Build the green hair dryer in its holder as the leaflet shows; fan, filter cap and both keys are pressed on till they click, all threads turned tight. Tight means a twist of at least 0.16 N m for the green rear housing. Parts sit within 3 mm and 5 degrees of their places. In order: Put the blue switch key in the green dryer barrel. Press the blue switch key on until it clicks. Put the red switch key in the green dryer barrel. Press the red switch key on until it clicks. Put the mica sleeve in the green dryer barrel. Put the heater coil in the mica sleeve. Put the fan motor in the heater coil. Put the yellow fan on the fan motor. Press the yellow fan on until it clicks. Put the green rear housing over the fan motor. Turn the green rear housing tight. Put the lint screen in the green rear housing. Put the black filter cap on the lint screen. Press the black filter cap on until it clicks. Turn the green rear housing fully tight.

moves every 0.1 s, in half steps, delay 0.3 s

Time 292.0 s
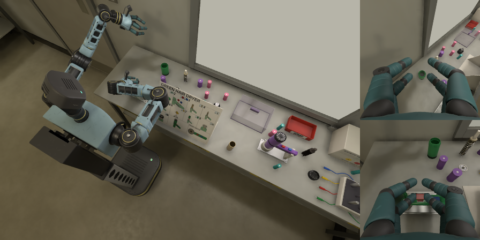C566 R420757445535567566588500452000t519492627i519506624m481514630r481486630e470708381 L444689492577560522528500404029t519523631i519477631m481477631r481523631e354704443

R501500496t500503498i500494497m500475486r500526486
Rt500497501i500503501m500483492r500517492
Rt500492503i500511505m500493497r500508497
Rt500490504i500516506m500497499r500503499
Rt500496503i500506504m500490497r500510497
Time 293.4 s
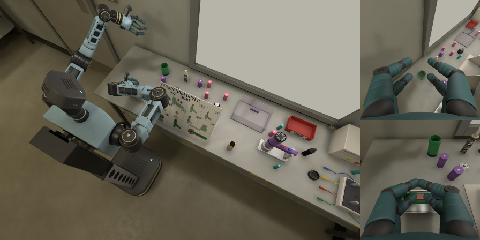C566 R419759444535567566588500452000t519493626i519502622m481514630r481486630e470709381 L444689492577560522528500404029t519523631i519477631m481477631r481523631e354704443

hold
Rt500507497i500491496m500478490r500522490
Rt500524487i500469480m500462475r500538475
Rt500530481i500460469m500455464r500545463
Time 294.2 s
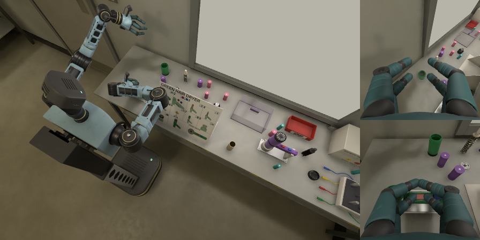C566 R419761444535567566588500452000t519493625i519502622m481514630r481487630e469709381 L444689492577560522528500404029t519523631i519477631m481477631r481523631e354704443

Rt500496502i500505502m500484493r500515493
Rt500491505i500514506m500494498r500505498
Rt500490505i500515506m500497499r500503499
Rt500498501i500504502m500488495r500512495
Rt500514493i500482491m500473486r500527486
Rt500513494i500482493m500477489r500523489
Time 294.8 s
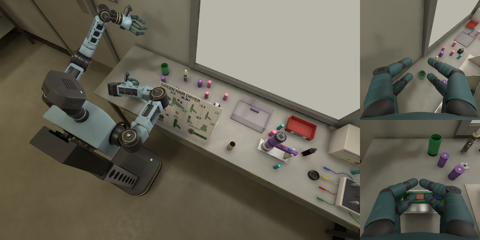C566 R419761444535567566588500452006t519487629i519509626m481515631r481485631e469709381 L444689492577560522528500404029t519523631i519477631m481477631r481523631e354704443

Rt500501500i500498500m500490496r500510496
Rt500487505i500516507m500503500r500497500
Rt500485505i500519507m500506501r500494501
Rt500489503i500515505m500506501r500493501
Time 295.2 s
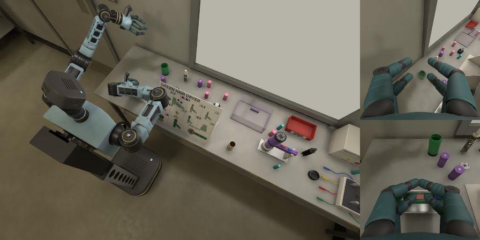C566 R419761444535567566588500452000t519492626i519504624m481514630r481486630e469709381 L444689492577560522528500404029t519523631i519477631m481477631r481523631e354704443

hold
Rt500499500i500502501m500502500r500498500
Rt500501500
hold
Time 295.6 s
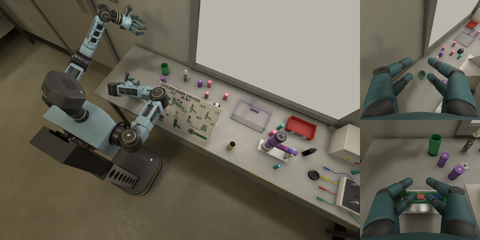C566 R419761444535567566588500452026t519478631i519521631m481520631r481481631e469709381 L444689492577560522528500404029t519523631i519477631m481477631r481523631e354704443

hold
R502486497
R504474495t500505500i500494500m500495500r500505500
R504474495
Rt500505500m500495500r500505500
Rt500505500i500494500m500495500r500505500
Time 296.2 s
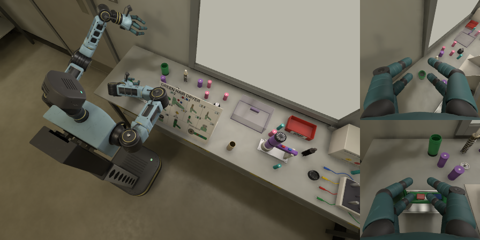C566 R419760444535567566588500453026t519479631i519521631m481521631r481480631e470709381 L444689492577560522528500404029t519523631i519477631m481477631r481523631e354704443

Rt500505500i500494500m500495500r500505500
Rt500505500i500494500m500495500r500505500
Rt500505500i500494500m500495500r500505500
Rt500505500i500494500m500495500r500505500
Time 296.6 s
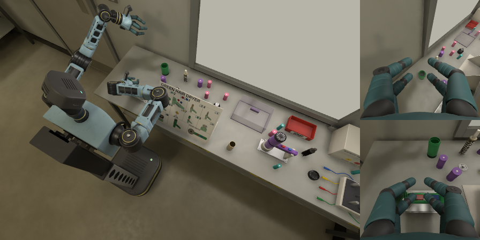C566 R420757444535567566588500452013t519485631i519515631m481515631r481486631e470708381 L444689492577560522528500404029t519523631i519477631m481477631r481523631e354704443

Rt500505500i500494500m500495500r500505500
Rt500505500m500495500r500505500
R500500497t500504499i500494498m500495498r500505498
R500508497t500515492i500477487m500478488r500521488
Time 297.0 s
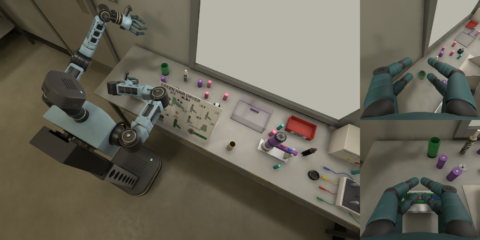C566 R420757444535567566588500452000t519491631i519508631m481509631r481491631e470708381 L444689492577560522528500404029t519523631i519477631m481477631r481523631e354704443

R500516497t500511495i500483492m500485493r500515493
R501522498t500504498i500493497m500495498r500505498
R501522498t500503499i500495498
R502522497t500502498m500497498r500504498
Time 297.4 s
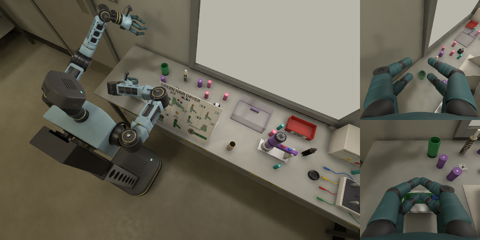C566 R420758444535567566588500452000t519495631i519505631m481505630r481495630e470708381 L444689492577560522528500404029t519523631i519477631m481477631r481523631e354704443

Rr500503498
Rm500497499r500503499
R501520498t500503499i500495497
Rm500498499r500502499
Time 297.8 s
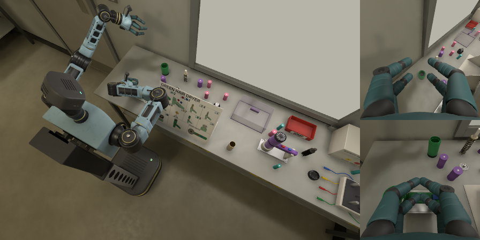C566 R419759444535566566588501452000t519493631i519506632m481506630r481495630e470709381 L444689491577560522528500404029t519523631i519477631m481477631r481523631e354704443

hold
R501508498t500503499
R500484497m500499500r500501500
R505456491t500499500i500499499m500502501r500498501e508472499
R515428481500502500500t500487501i500512501m500514502r500486502e518440496
R530410462501504498500t500474501i500527501m500527502r500473502
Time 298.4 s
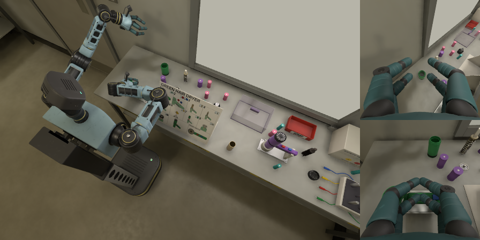C566 R420759444535566566588501452000t519493631i519506631m481506629r481494629e470709381 L444689491577560522528500404029t519523631i519477631m481477631r481523631e354704443

R547406440500508500500t500472500i500530500m500529501r500470501
R562406427500510500500r500479500e558426462
R573408420500512500500t500491499m500511499e561422451
R582410422498514499500t500498499i500504499e566410438
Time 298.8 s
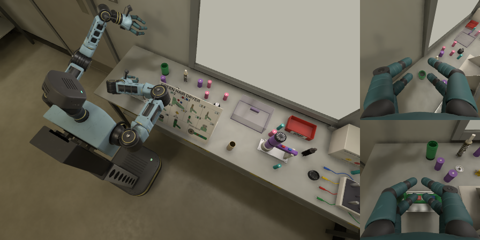C566 R421750442536566566588500452016t519482632i519515632m481517631r481483631e473702380 L444689492577560522528500404029t519523631i519477631m481477631r481523631e354704443

R591416426498514499500i500501500m500501500r500499500e569424425
R602420435498514499500t500501500
R610426444498514499500m500499500r500501500
R619432451498514499500
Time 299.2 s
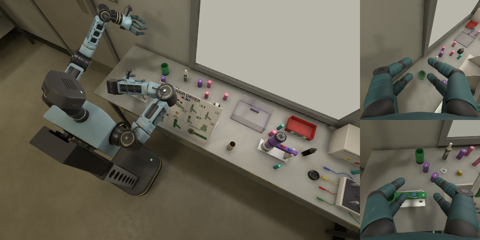C566 R432735430539566564585501447057t519463631i519536631m481537631r481463631e483689372 L444689492577560522528500404029t519523631i519477631m481477631r481523631e354704443

R624438458498514499500i500499500
R627444457498514499500m500499500r500501500
R628450456500514500500m500499500
R628456450500514500500
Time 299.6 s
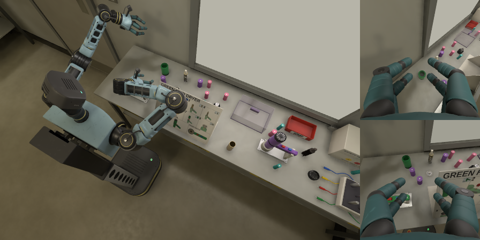C566 R449723420543567561581501441056t519464631i519537631m481537631r481463631e495682357 L444689492577560522528500404029t519523631i519477631m481477631r481523631e354704443

R627464442500514500500
R624474435498514499500
R622482428498516499500
R619490423498516499500
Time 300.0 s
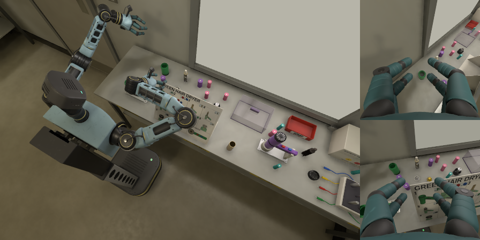C566 R470714413547567557577501436056t519464631i519536631m481536631r481464631e505683336 L444689492577560522528500404029t519523631i519477631m481477631r481523631e354704443

R616494420500514500500
R612500415500514500500
R610506411498514499500
R607514408498514499500
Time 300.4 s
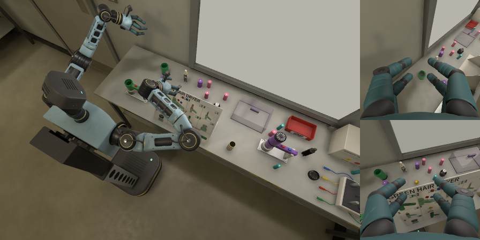C566 R491711402551567553571501430056t519464631i519536631m481536631r481464631e508689313 L444689492577560522527500404029t519523631i519477631m481477631r481523631e354704443

R601524406498514499500
R594534403500514500500
R586544400500514500500e427544395
R578554396498514499500e420542402
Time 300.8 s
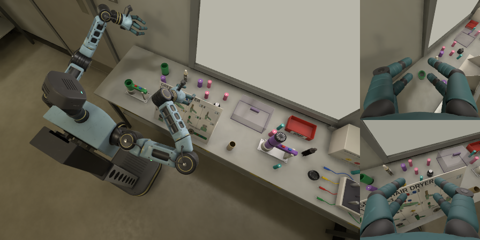C566 R509712387555568549566501425056t519464631i519536631m481536631r481464631e503697291 L444689491577560522527500404029t519523631i519477631m481477631r481523631e354704443

R570564395498512499500e412542411
R566568396498512499500e411534423
R568572400500512500500e415528436
R574572408500512500500e430518453
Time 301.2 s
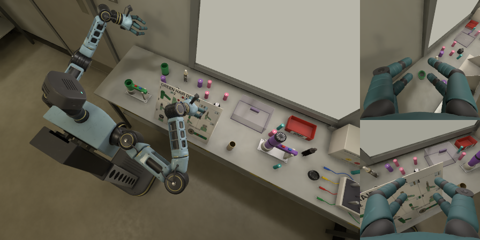C566 R525719371558568545560501420056t519464631i519536631m481536631r481464631e491704273 L444689491577560522527500404029t519523631i519477631m481477631r481523631e354704443

R582572414500512500500e449510471
R593570423498512499500e471504482
R603566433498514499500e495500496
R610564447498514499500e520496510
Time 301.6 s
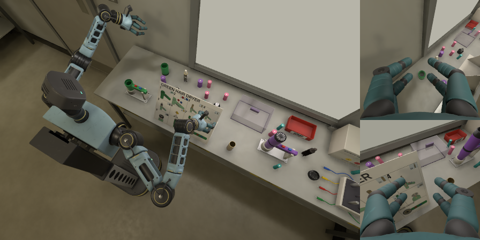C566 R536730354561568541555501417056t519464631i519536631m481536631r481464631e476709262 L444689491577560522528500404029t519523631i519477631m481477631r481523631e354704443

R617560457500514500500e538494522
R620556467500514500500e551494532
R619550471500514500500e558494540
R607542477498512499500e555492540
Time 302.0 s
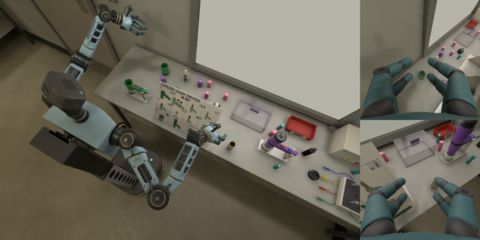C566 R553742342564568536549500413056t519464631i519536631m481536631r481464631e473710260 L444689491577560522528500404029t519523631i519477631m481477631r481523631e354704443

R585532482498510499500e546492536
R556520490500508497500e533498529
R528508497
R510500500
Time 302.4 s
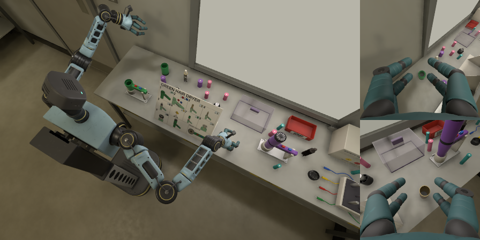C566 R573752336565569531543501410056t519464631i519536631m481536631r481464631e482709265 L444689491577560522528500404029t519523631i519477631m481477631r481523631e354704443

hold
hold
hold
hold
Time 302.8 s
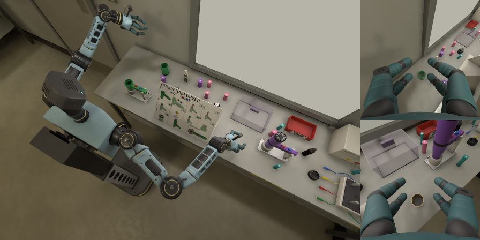C566 R580755335567568529540500408056t519464631i519536631m481536631r481464631e485709268 L444689491577560522528500404029t519523631i519477631m481477631r481523631e354704443

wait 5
R494498501
hold
hold
hold
hold
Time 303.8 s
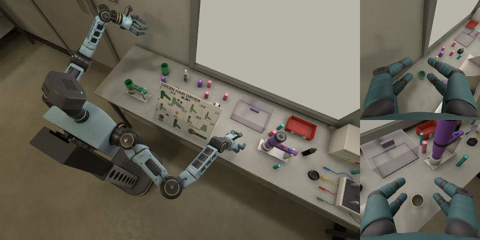C566 R580755335567568529540500408056t519464631i519536631m481536631r481464631e485709268 L444689491577560522528500404029t519523631i519477631m481477631r481523631e354704443

R493514502
R492532504
R489550507
R489558507
R492556504
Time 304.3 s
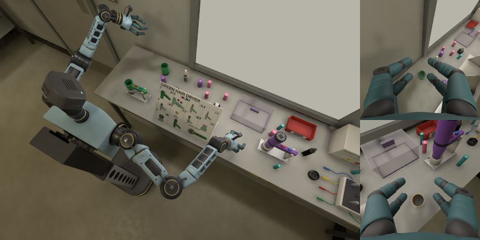C566 R580755335567568529540500408056t519464631i519536631m481536631r481464631e485709268 L444689491577560522528500404029t519523631i519477631m481477631r481523631e354704443

R494546501
R496534499
R496524499
hold
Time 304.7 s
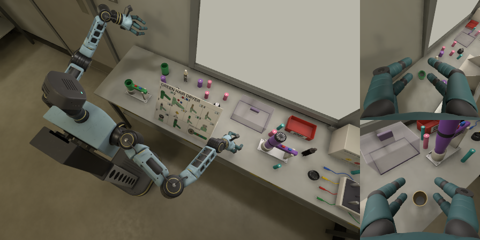C566 R579764336567568529540500408056t519464631i519536631m481536631r481464631e487709269 L444689491577560522528500404029t519523631i519477631m481477631r481523631e354704443

hold
hold
Rt500506500i500494500m500494500r500506500
Rt500512500i500488500m500488500r500512500
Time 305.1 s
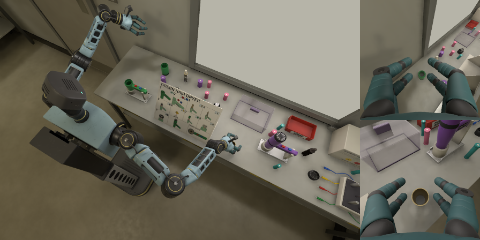C566 R578769336567568529540500408056t519464631i519536631m481536631r481464631e487709270 L444689491577560522528500404029t519523631i519477631m481477631r481523631e354704443

Rt500512500i500488500m500488500r500512500
Rt500509498i500486497m500486497r500514497
Rt500503500i500496500m500496500r500504500
Rt500509498i500486496m500485496r500516496
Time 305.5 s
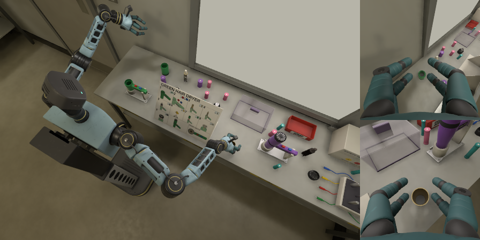C566 R578769336567568529540500408042t519472631i519529631m481530631r481470631e488709270 L444689491577560522528500404029t519523631i519477631m481477631r481523631e354704443

Rt500517494i500475489m500471488r500530488
Rt500519492i500472487m500467486r500533485
Rt500493502i500510503m500498500r500501500
hold
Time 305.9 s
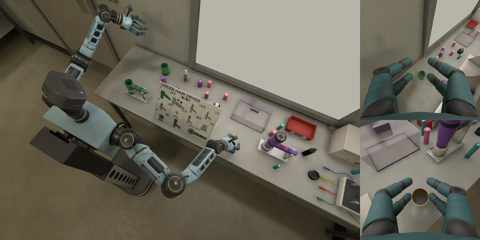C566 R578769336567568529540500408021t519481630i519518629m481525631r481475631e488709270 L444689491577560522528500404029t519523631i519477631m481477631r481523631e354704443

Rm500497500
hold
Rm500495499r500503499
R496486499r500504499
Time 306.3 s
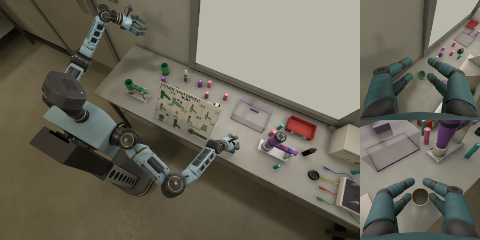C566 R578769336567568529540500408020t519480630i519517629m481526631r481475631e488709270 L444689491577560522528500404029t519523631i519477631m481477631r481523631e354704443

R493462499m500494499e494504495
R480438502500496500500r500505499e484502485
R457418507500488500500m500494499e470504474
R431408510500482500500m500494499r500506499
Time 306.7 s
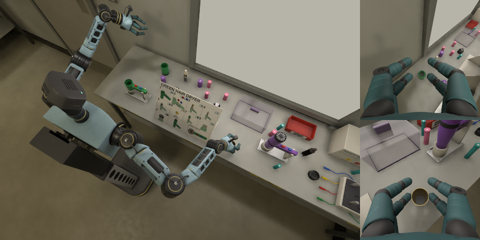C566 R578769336567568529540500408029t519477631i519523631m481526631r481474631e487709270 L444689491577560522528500404029t519523631i519477631m481477631r481523631e354704443

R412402515500476500500m500493499
R401402516500472500500r500507499
R394402519500470500500e447498464
R393402520500470500500m500492498r500508498e451500469
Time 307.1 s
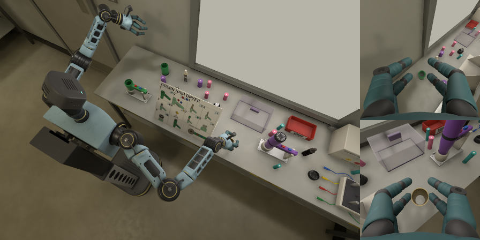C566 R571756338565568533545500411030t519477631i519523631m481525631r481474631e483709266 L444689491577560522528500404029t519523631i519477631m481477631r481523631e354704443

R392402525500470500500e460502479
R396402533500470500500r500508498e476500489
R400404546500470500500m500491498r500508498e496498499
R408408563502470501500r500509498e518496509
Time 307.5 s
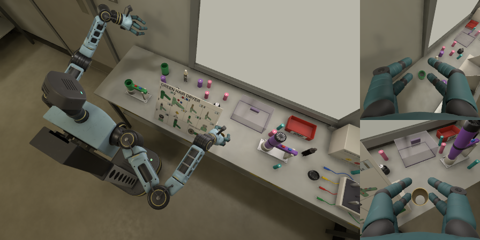C566 R554740341559568543559500419030t519477631i519523631m481525632r481475632e473708260 L444689491577560522528500404029t519523631i519477631m481477631r481523631e354704443

R417412577502470501500e543490523
R421416588502472501500m500490497e561486535
R423418595500472500500r500510497
R417422590500472500500
